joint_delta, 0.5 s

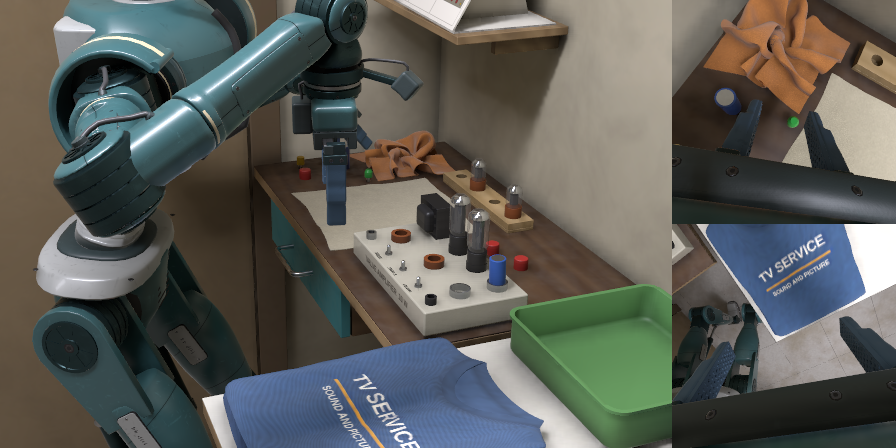R joints 103 76 -73 121 -70 113 -140, 330 -330 1119, 0 1 -100, 16 -99 -1, 110. L joints -35 24 41 137 20 -80 34, 279 509 889, 47 45 -76, 69 -72 0, 46. Torso joints 400. Base. Camera 457 -1409 1567, -10 91 -41, 99 11 -1

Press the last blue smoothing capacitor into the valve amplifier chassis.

L451457578487526544481500 B500500500
